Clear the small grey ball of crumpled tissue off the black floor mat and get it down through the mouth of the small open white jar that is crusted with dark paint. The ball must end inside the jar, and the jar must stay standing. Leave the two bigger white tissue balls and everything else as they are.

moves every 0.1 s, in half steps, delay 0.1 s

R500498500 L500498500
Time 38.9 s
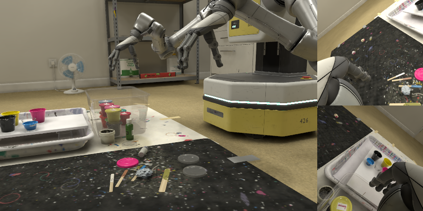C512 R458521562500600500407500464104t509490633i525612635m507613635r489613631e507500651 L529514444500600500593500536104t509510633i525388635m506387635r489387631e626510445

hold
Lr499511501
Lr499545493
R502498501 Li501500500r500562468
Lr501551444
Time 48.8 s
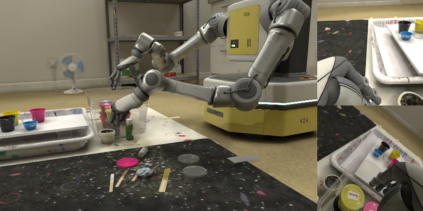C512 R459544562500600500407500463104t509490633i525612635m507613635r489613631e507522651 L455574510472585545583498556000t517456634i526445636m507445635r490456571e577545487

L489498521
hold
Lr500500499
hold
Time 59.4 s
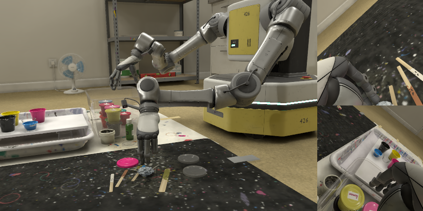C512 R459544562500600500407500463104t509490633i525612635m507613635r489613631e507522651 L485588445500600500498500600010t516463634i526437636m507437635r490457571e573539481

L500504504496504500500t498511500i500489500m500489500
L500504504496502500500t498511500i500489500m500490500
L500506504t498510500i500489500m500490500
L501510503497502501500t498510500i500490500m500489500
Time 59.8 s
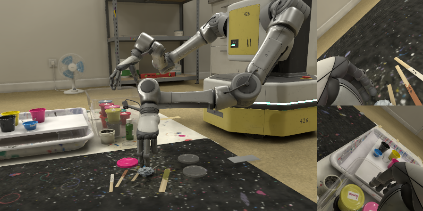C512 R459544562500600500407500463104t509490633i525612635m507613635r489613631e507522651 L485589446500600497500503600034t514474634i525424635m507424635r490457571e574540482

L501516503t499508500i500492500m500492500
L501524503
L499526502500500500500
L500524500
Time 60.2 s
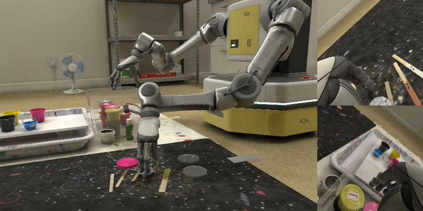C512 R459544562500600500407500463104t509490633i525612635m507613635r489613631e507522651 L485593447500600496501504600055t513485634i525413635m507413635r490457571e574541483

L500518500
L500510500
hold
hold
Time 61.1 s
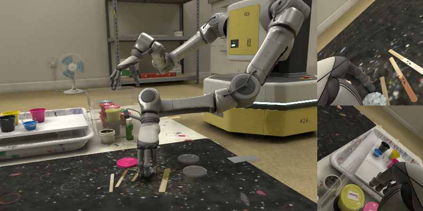C512 R459544562500600500407500464104t509490633i525612635m507613635r489613631e507522651 L485597447500600497501503600046t514480634i525418635m507418635r490457571e574541484

Lt501496500i500505500m500505500
Lt500499500i500505500m499500500
Lt500501500i500505500m500499500
Lt500497500i500501500m500502500
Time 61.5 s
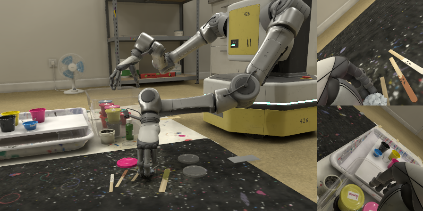C512 R459544562500600500407500463104t509490633i525612635m507613635r489613631e507522651 L485597447500600497501503600041t514479634i526423636m507420635r490457571e574541484

Lr500499499
Lt501495499r500499498
hold
L500496500t500497499r500500498
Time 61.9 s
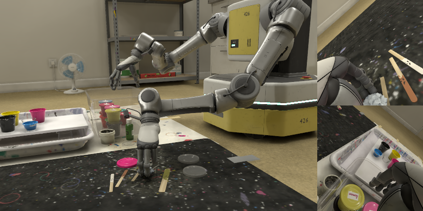C512 R459544562500600500407500464104t509490633i525612635m507613635r489613631e507522651 L485597447500600497501503600040t514478634i526422636m507421636r490456570e574541484

L500494500
L500490500i500502499m500502499
L501490498
L503490499
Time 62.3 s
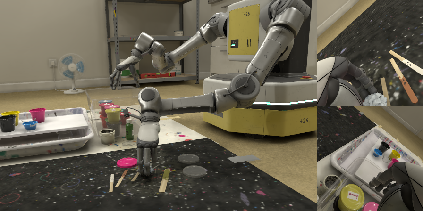C512 R459544562500600500407500463104t509490633i525612635m507613635r489613631e507522651 L485596447500600497501503600040t514478634i526423635m507421635r490456568e574541484

L502494501
hold
hold
L498478504501504503500
L496456509504510504500
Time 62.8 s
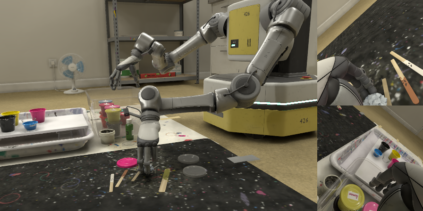C512 R459544562500600500407500463104t509490633i525612635m507613635r489613631e507522651 L485595447500600497501503600040t514478634i526423635m507421635r490456568e574541483

L489436521505516507500
L484428537507518508500e509500487
L478434549508520511500
L472450556510524512500
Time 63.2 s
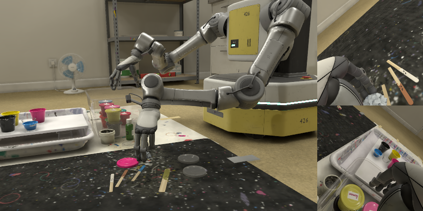C512 R459544562500600500407500463104t509490633i525612635m507613635r489613631e507522651 L482581453494600501513499599039t514478634i526423635m507421635r490456568e577542480

L473468554512528513500
L476480548513530513500
L475488550513530515500
L471492557513532515500
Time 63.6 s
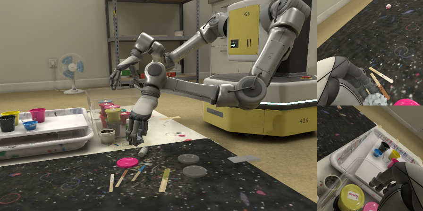C512 R459544562500600500407500463104t509490633i525612635m507613635r489613631e507522651 L477576463487599510530494595039t514478634i526423635m507422635r490456568e578543481

L467494566513532515500e507506504
L464496572514532516500e502504505
L463496575514532516500e499504511
L463496575514532516500e496502513
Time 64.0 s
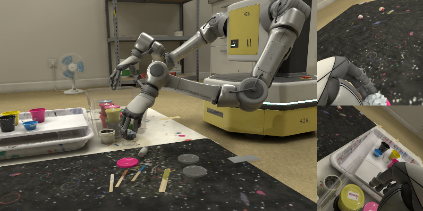C512 R459544562500600500407500463104t509490633i525612635m507613635r489613631e507522651 L469575479480595525555490583039t514478634i526423635m507422635r490456568e580545483

L462496573514530516500e492500512
L461496574514530516500
L461498574513532515500
L461496574513532515500
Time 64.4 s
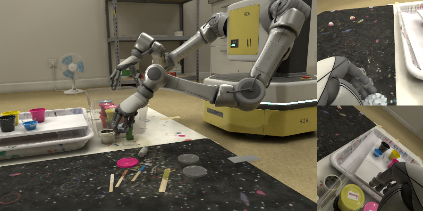C512 R459544562500600500407500463104t509490633i525612635m507613635r489613631e507522651 L462574493477590537571490569039t514478634i526423635m507422635r490456568e578545485

L464496567513528515500
L468496560511524514500
L474498547510520512500
L480498535507516508500
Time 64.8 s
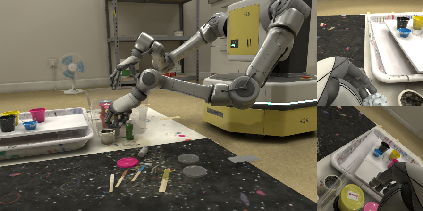C512 R459544562500600500407500463104t509490633i525612635m507613635r489613631e507522651 L454573508477584549585493552039t514478634i526423635m507422635r490456568e574543488

L490500520504508504500
L496498507
hold
hold
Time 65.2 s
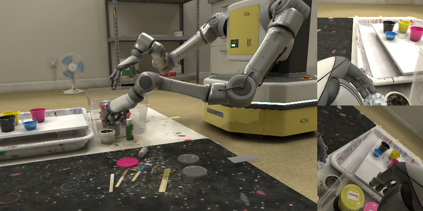C512 R459544562500600500407500463104t509490633i525612635m507613635r489613631e507522651 L451573513478582553589494546039t514478634i526423635m507422635r490456568e573542489

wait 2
L488496516e485486495
L474496534e471474495
L464496545e460466500
L462498550e456470516
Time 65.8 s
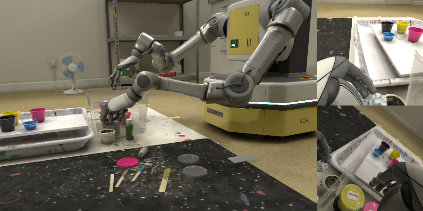C512 R458544562500600500407500464104t509490633i525612635m507613635r489613631e507522651 L449573517478582553589494546039t514478634i526423635m507422635r490456568e570540488

L463510547
L470526539
L482536522
L493536510
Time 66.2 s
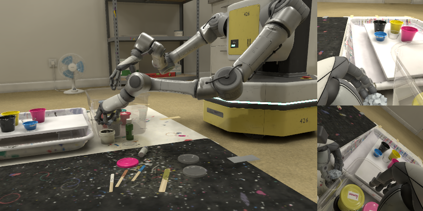C512 R459544562500600500407500463104t509490633i525612635m507613635r489613631e507522651 L441576526478582553589494546039t514478634i526423635m507421635r490456568e562535494

L501530503
L502520501
L501510498
hold
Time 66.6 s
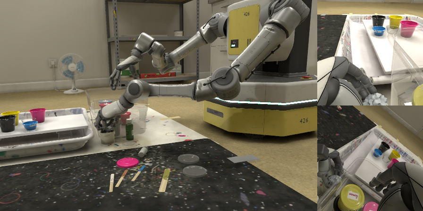C512 R459544562500600500407500464104t509490633i525612635m507613635r489613631e507522651 L440583528478582553589494546039t514478634i526423635m507422635r490456568e561536497

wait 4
L500496500
L500494500
hold
hold
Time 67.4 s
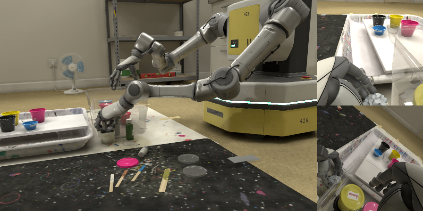C512 R459544562500600500407500463104t509490633i525612635m507613635r489613631e507522651 L440583528478582553589494546039t514478634i526423635m507422635r490456568e561536497

hold
Lt500499500i500501500m500501500
Lt500499500i500501500m500501500
Lt500501500i500499500m500499500
hold
Lt500501500i500498500m500498500
Lt500502500i500498500m500498500
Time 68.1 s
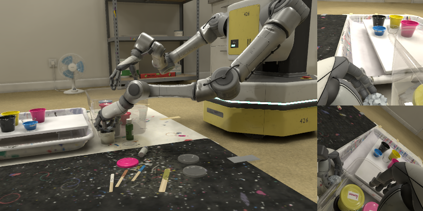C512 R459544562500600500407500463104t509490633i525612635m507613635r489613631e507522651 L440583528478582553589494546042t514479634i526422635m507420635r490456568e561536497

Lt499505500i500494500m500495500r500500501
Lt499508500i500491500m500492500r500500502
Lt499506500i500492500
Lr500500502
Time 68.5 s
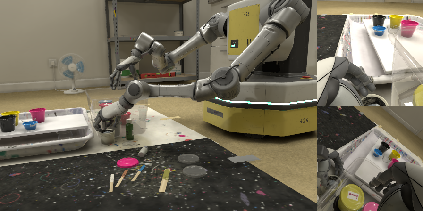C512 R459544562500600500407500463104t509490633i525612635m507613635r489613631e507522651 L440583528478582553589494546055t513485634i526414635m507413635r490456570e561536497

hold
hold
L504488497
L504472493
L511456479
